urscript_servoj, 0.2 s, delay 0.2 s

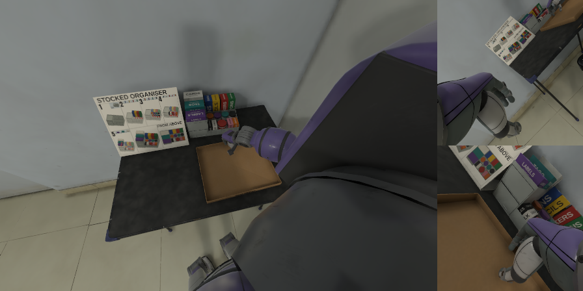R joints 9 46 -26 91 17 -41 32, 402 -338 776, 0 -10 -99, 100 1 0, 25, tips 15 19 124, 15 74 126, 6 43 74, -10 40 66. L joints -32 20 52 104 90 -68 -86, 176 455 881, 27 3 -96, -81 54 -21, 40, tips 15 -19 124, 24 -74 125, 6 -75 125, -10 -40 66. Torso joints 532. Base. Head -35 55. Camera 72 -41 1417, 47 -33 -82, -57 -82 0
servoj([0.1638, 0.7978, -0.4617, 1.5926, 0.2962, -0.7151, 0.5651]) # right
rq_move(189) # right
set_thumb([0.015, 0.019, 0.124]) # right
set_index([0.015, 0.074, 0.126]) # right
set_middle([0.006, 0.043, 0.074]) # right
set_ring([-0.010, 0.040, 0.066]) # right
servoj([-0.5613, 0.3510, 0.9033, 1.8166, 1.5668, -1.1867, -1.4944]) # left
rq_move(148) # left
set_thumb([0.015, -0.019, 0.124]) # left
set_index([0.024, -0.074, 0.125]) # left
set_middle([0.006, -0.075, 0.125]) # left
set_ring([-0.010, -0.040, 0.066]) # left
set_torso([0.532])
set_base([0.000, 0.000, 0.0000])
set_head([-0.6097, 0.9610])

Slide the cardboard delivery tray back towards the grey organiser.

servoj([0.2411, 0.7879, -0.4892, 1.5097, 0.3528, -0.6947, 0.5095]) # right
rq_move(149) # left
set_thumb([0.015, -0.020, 0.124]) # left
set_base([0.000, 0.000, -0.0002])
